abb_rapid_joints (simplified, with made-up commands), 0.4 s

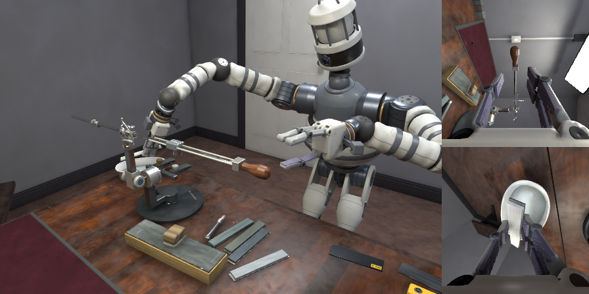R joints 149 41 31 67 -82 -72 37, 532 -508 107, 12 -48 -87, 40 82 -40, 24. L joints 98 43 116 111 13 49 155, 622 111 285, 95 -31 0, 0 -1 100, 46. Torso joints 378. Camera 1188 401 555, -70 -60 -38, -64 77 -3
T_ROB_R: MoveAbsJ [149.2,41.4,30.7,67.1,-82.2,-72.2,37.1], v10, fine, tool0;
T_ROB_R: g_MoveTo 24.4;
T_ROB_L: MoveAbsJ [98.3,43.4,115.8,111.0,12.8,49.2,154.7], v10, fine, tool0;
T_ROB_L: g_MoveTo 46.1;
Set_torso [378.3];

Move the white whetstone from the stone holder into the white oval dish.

T_ROB_R: MoveAbsJ [146.8,40.3,30.4,63.9,-80.7,-72.9,39.5], v40, fine, tool0;
T_ROB_R: g_MoveTo 0.1;
